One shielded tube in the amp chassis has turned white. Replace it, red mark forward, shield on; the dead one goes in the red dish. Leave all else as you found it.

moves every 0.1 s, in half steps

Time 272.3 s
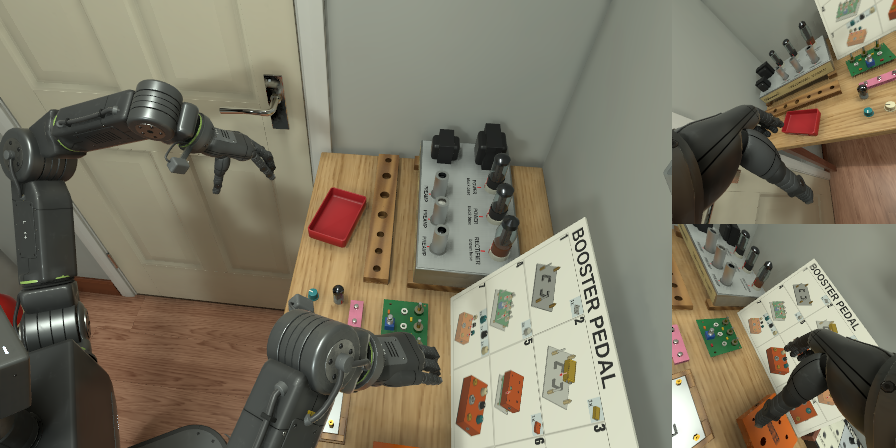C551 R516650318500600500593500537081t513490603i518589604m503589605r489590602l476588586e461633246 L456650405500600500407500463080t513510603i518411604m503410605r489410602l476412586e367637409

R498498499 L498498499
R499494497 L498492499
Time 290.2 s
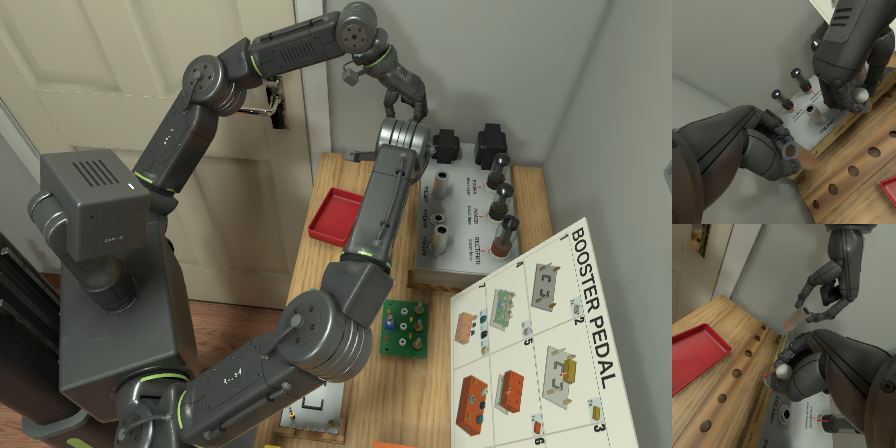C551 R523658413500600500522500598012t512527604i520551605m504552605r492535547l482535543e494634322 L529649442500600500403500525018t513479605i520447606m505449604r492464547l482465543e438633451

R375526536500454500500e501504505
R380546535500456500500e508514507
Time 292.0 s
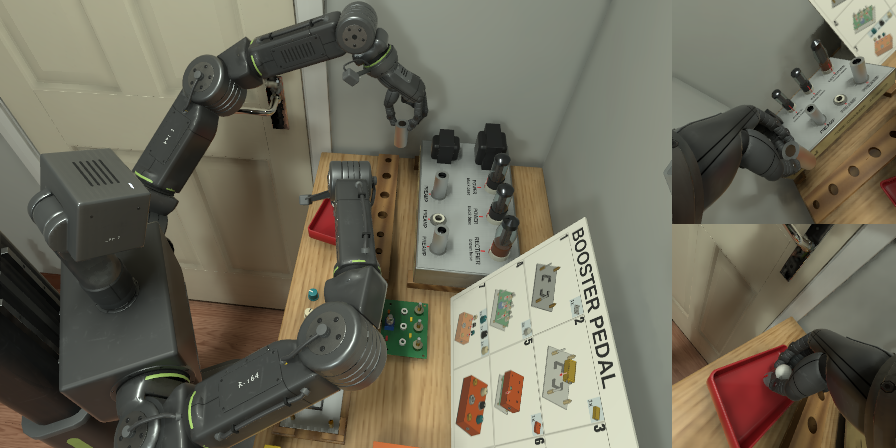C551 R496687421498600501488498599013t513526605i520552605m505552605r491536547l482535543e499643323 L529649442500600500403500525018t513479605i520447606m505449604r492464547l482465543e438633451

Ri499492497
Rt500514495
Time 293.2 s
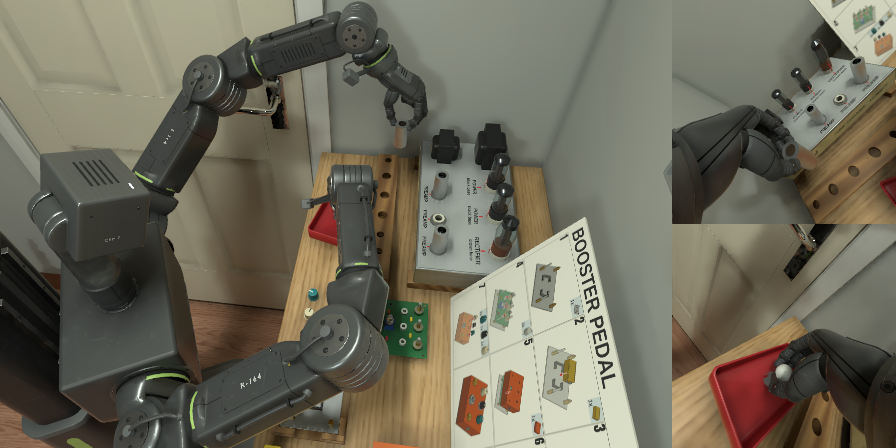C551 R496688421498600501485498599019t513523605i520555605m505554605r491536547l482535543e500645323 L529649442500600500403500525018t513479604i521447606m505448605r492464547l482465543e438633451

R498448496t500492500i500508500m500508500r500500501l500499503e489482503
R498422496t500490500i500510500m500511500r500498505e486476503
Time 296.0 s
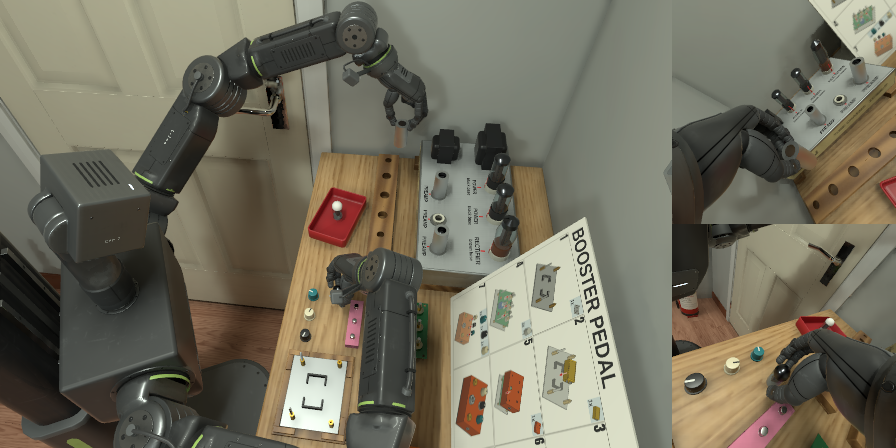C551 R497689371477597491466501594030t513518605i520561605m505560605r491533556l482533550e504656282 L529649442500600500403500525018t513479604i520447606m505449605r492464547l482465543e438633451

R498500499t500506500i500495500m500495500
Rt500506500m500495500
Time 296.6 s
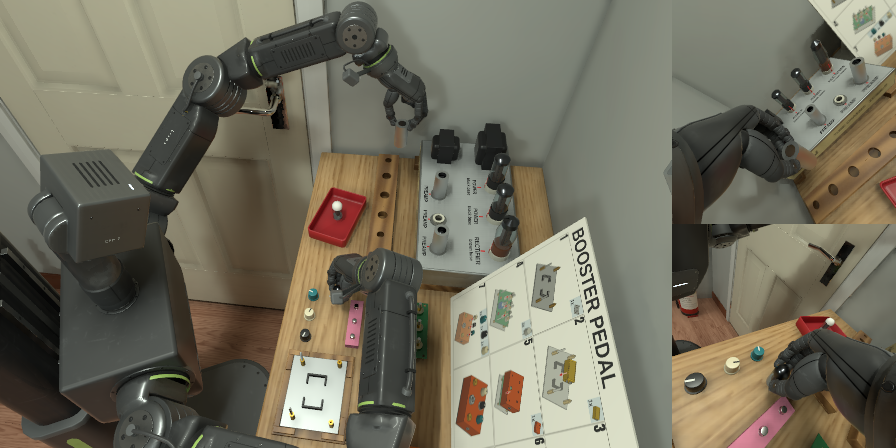C551 R497689371477597491466501594016t513525605i520553605m505553606r491533556l482533550e504656282 L529649442500600500403500525018t513479604i520447606m505449605r492464547l482465543e438633451

Rt500505499i499499500m500498499
Rt500511497i499497499m500495498r500501498l500500499
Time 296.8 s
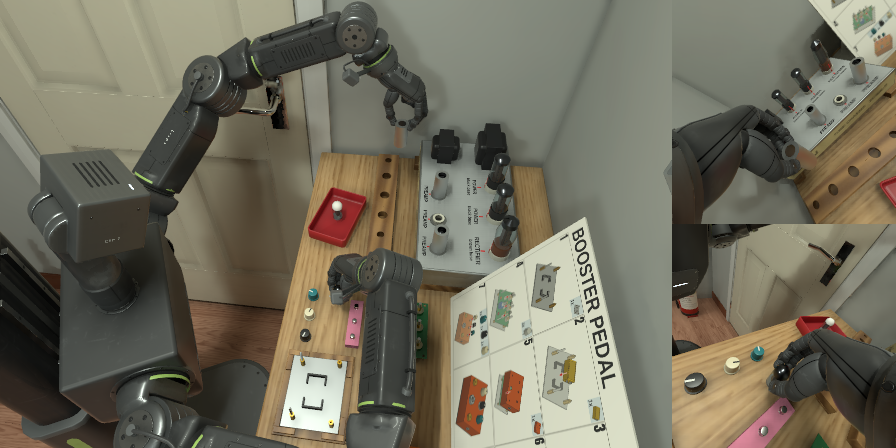C551 R497689371477597491466501594016t513525605i520553606m505553606r491533556l482533550e504656282 L529649442500600500403500525018t513479604i520447606m505449605r492464547l482465543e438633451

Rt501517495i499495498m500493497r500500497l500500498
Rt501512496i499495498m500494497l501500498
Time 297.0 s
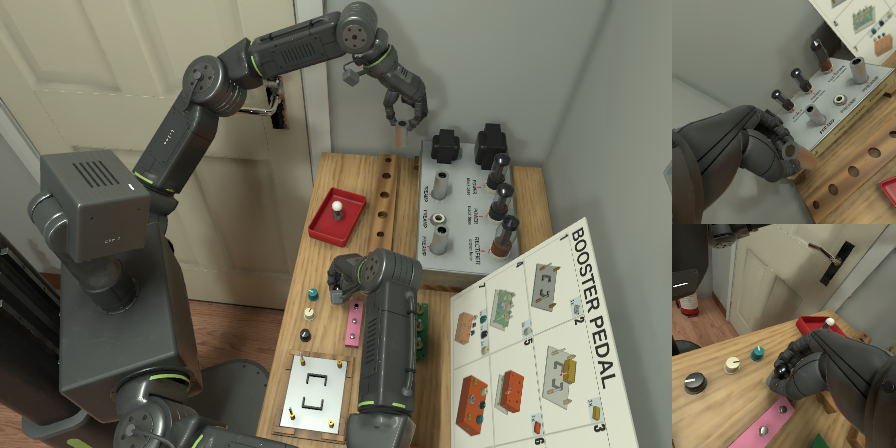C551 R497689371477597491466501594014t513527605i520553605m506553606r491534554l482533549e504656282 L529649442500600500403500525018t513479604i520447606m505449605r492464547l482465543e438633451

Rr500500498l501500498
Rt501511497r500500498l501500498
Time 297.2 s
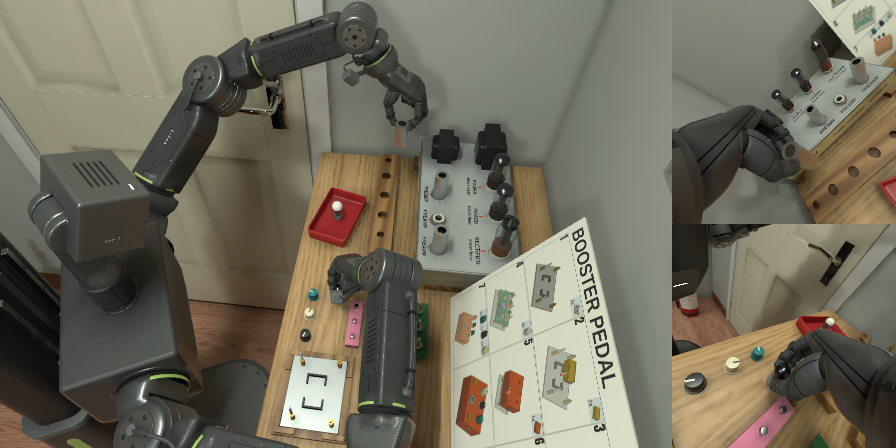C551 R497689371477597491466501594014t513526604i520553605m505553605r491534553l483533548e504656282 L529649442500600500403500525018t513479604i520447606m505449605r492464547l482465543e438633451

Rr500500498
Rr500500498l500500498
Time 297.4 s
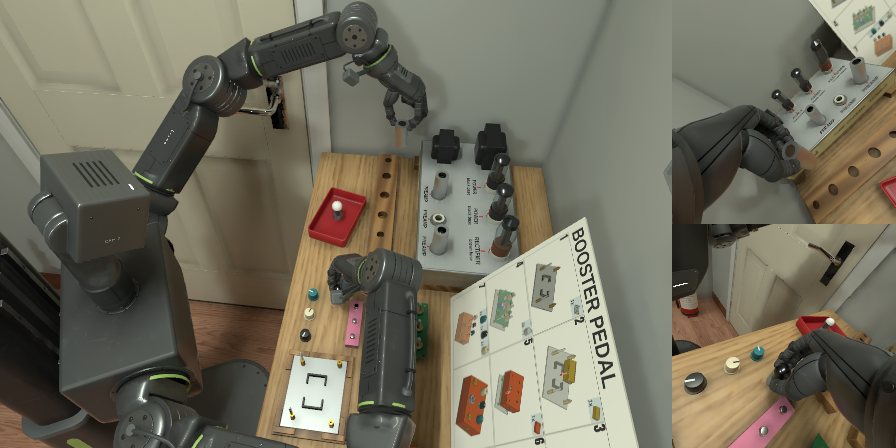C551 R497689371477597491466501594014t513526605i520553605m505553605r492533551l483533546e504656282 L529649442500600500403500525018t513479604i520447606m505449605r492464547l482465543e438633451

hold
Rr500500498l500500498
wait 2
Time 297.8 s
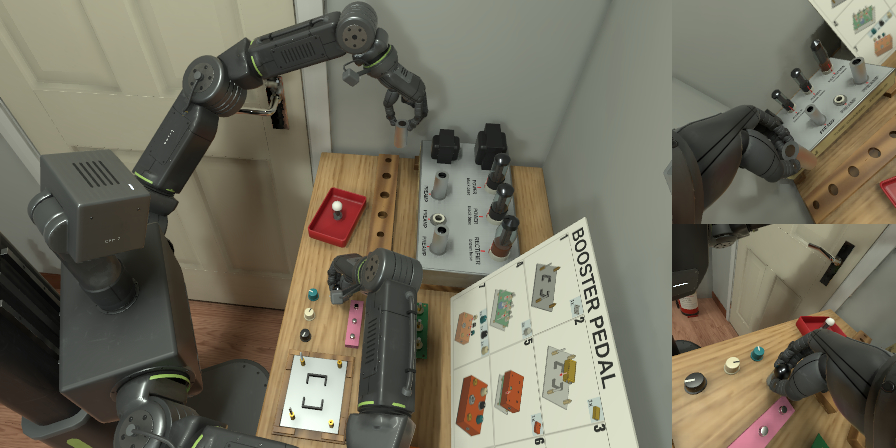C551 R497689371477597491466501594014t513526605i520553605m505553605r492533549l482533545e504656282 L529649442500600500403500525018t513479604i520447606m505449605r492464547l482465543e438633451

R497480501r500501498l500501499
R499458502
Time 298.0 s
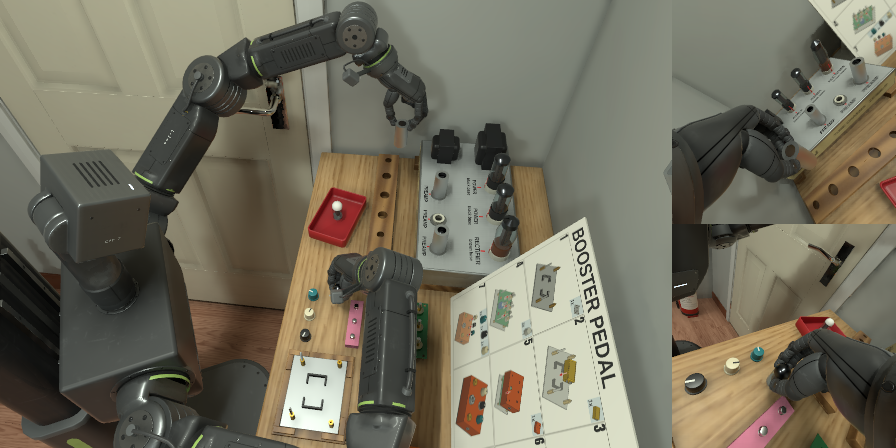C551 R497688371477597491466501594014t513526605i520553605m505553605r492534548l482533544e504656282 L529649442500600500403500525018t513479604i520447606m505449605r492464547l482465543e438633451

R501430503500504500500
R507410504500512500500
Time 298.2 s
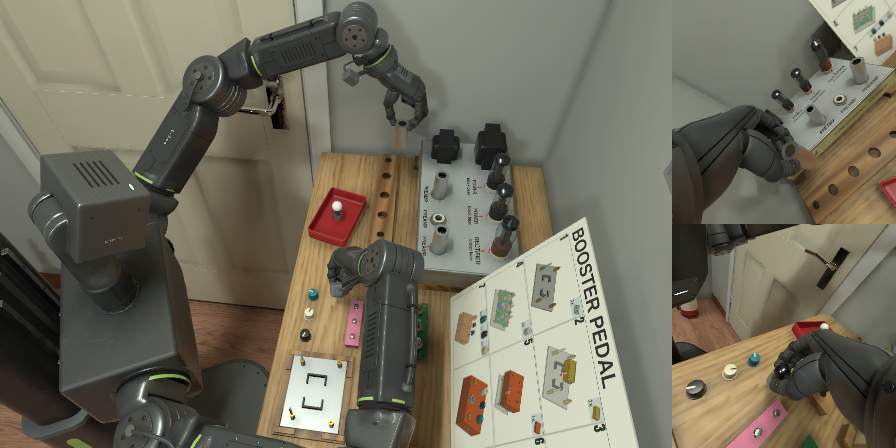C551 R498682372477597491467501595014t513526605i520553605m505553605r492534548l482534544e503654283 L529649442500600500403500525018t513479604i520447606m505449605r492464547l482465543e438633451

R521410512500530500500e486454508
R533422522500548500500m499494498r500501499l500501499e482450506
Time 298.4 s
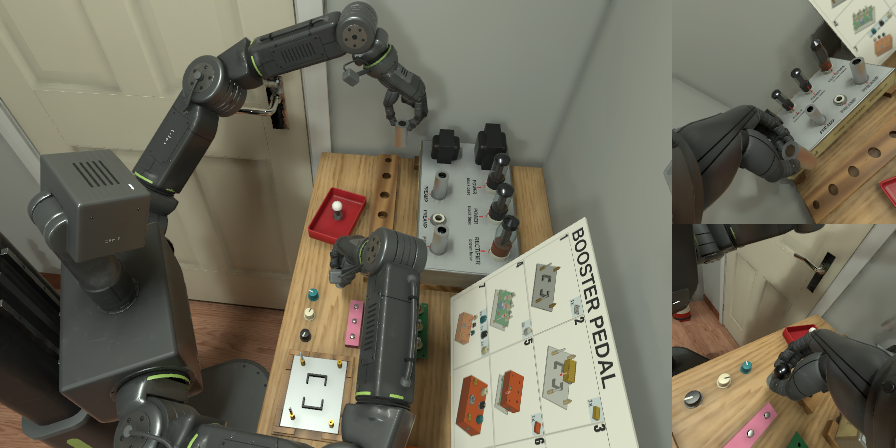C551 R499675373476597493475501597014t513526605i520553605m505553605r492534548l482534544e502651284 L529649442500600500403500525018t513479604i520447606m505449605r492464547l482465543e438633451

R545446530500564500500e482454503
R551464536500572500500e482458503
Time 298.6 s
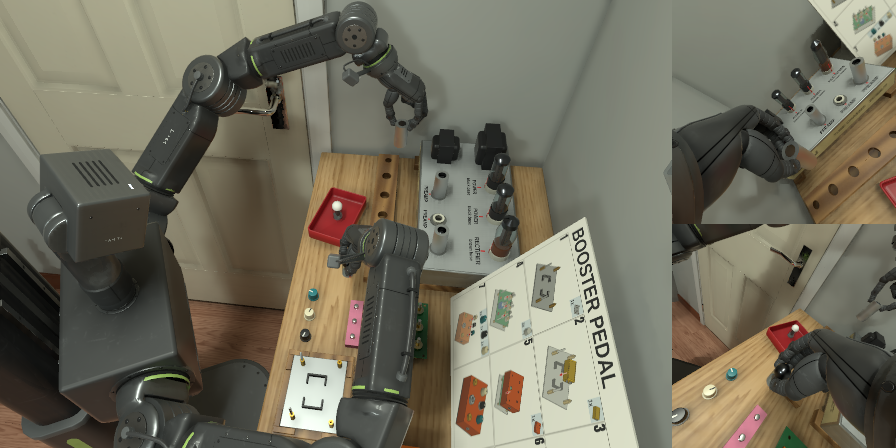C551 R503671375475597497493501600014t513526605i520553605m505553605r492535547l482535543e501647284 L529649442500600500403500525018t513479604i520447606m505449605r492464547l482465543e438633451

R555476536500576500500t502514496i499494498m500493498r500501500
R557482537501578498500t502515495i499493498
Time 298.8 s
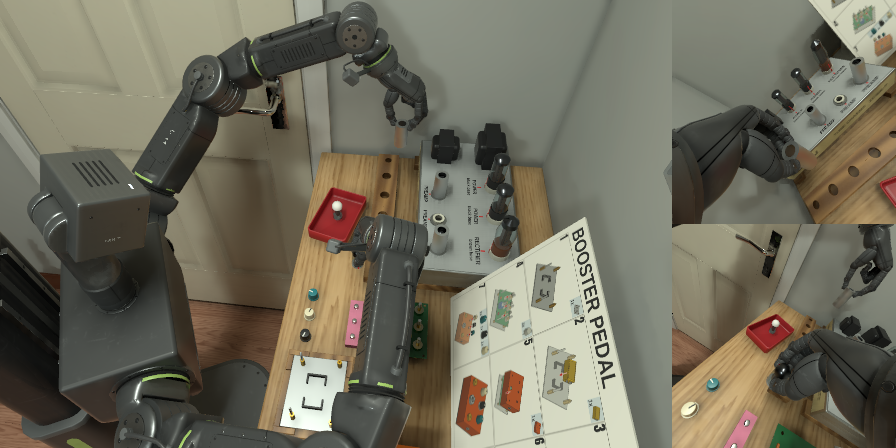C551 R507669379474597502513502599014t513527605i520553605m505553605r492535547l482535543e499644284 L529649442500600500403500525018t513479604i520447606m505449605r492464547l482465543e438633451

R557484537501578498500t502516495m500492497
R556486539501578498500e477450523
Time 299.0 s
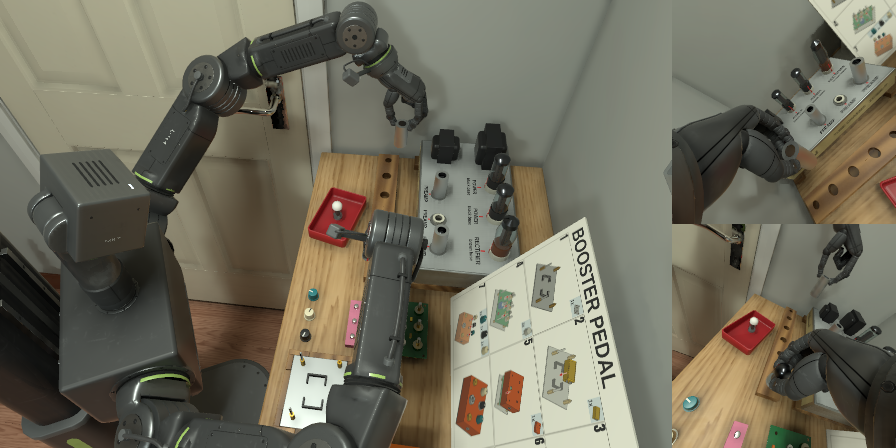C551 R512668382475597507534502594013t513527605i520553605m505553606r492536547l482535543e498641285 L529649442500600500403500525018t513479604i520447606m505449605r492464547l482465543e438633451

R556486539501578498500t501515495
R556486539501580498500
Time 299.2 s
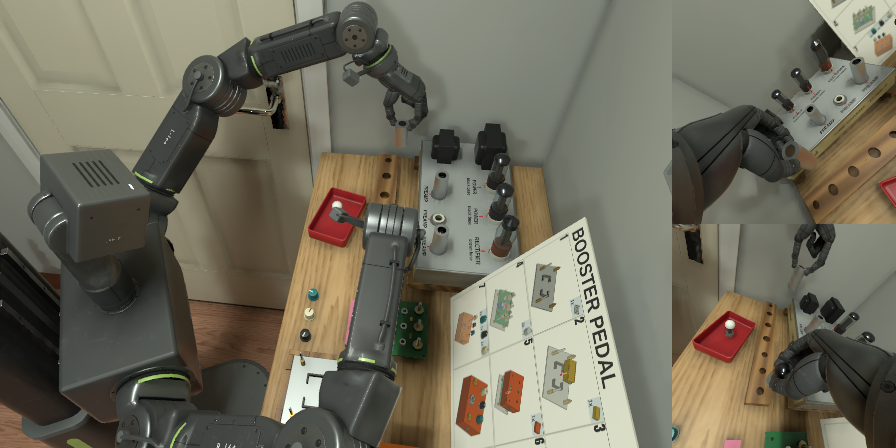C551 R517667385477597512553502584013t513527605i520553605m505553605r492536547l482535543e496636287 L529649442500600500403500525018t513479604i520447606m505449605r492464547l482465543e438633451

R556486539502580497500
R556486539502580497500
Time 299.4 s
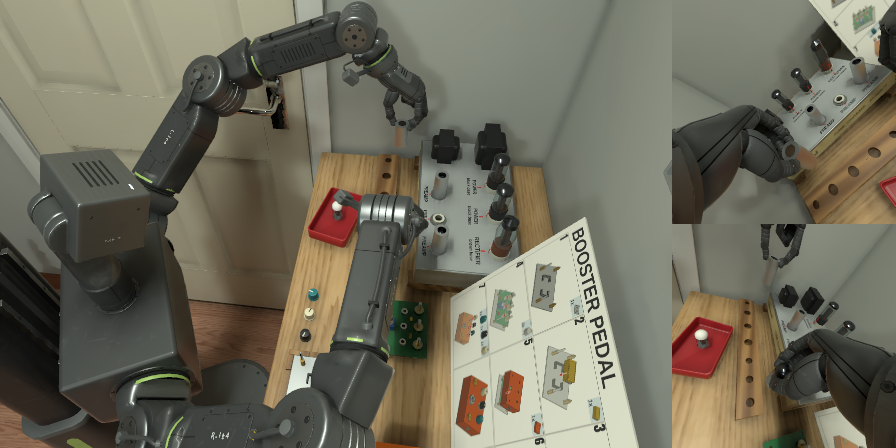C551 R522666389480597517571502571013t513527605i520553605m505553605r492536547l482535543e494632291 L529649442500600500403500525018t513479604i520447606m505449605r492464547l482465543e438633451

R556486539500578496500e467446574
R556486539499578497500e465450584
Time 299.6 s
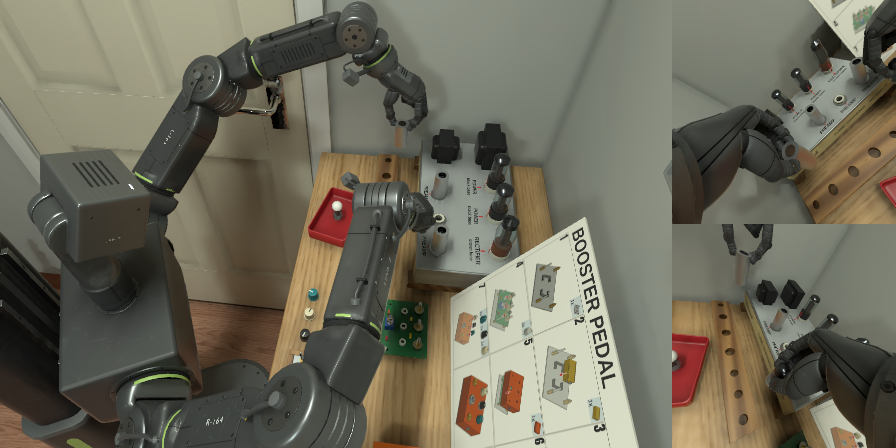C551 R526665392485597520584502554013t513527605i520553605m505553605r492536547l482535543e491628296 L529649442500600500403500525018t513479604i520447606m505449605r492464547l482465543e438633451

R554488538499580497500e466456594
R554488538499580497500
